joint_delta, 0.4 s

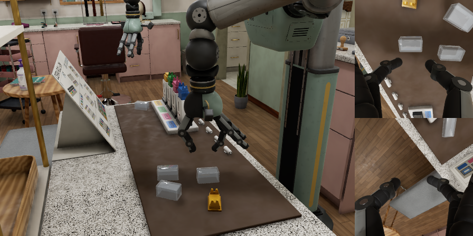R joints 124 41 -127 95 -74 24 85, 564 -296 981, 1 0 -100, 59 81 1, 45, tips 0 -32 145, 23 99 132, 0 30 147, -23 103 129. L joints 115 60 -131 94 -71 12 -74, 509 442 864, -2 0 -100, 96 -26 -2, 38, tips 0 29 145, 23 -100 132, 0 -27 146, -23 -102 130. Torso joints 685. Base. Camera 757 1137 1231, -24 -90 -37, -96 26 -3

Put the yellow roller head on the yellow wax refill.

R501500500500499501500501t500500500i500505496m500500500r500500500 L429526526347514505304501t500500500i500497497m500500500r500500500 T499 B500500500
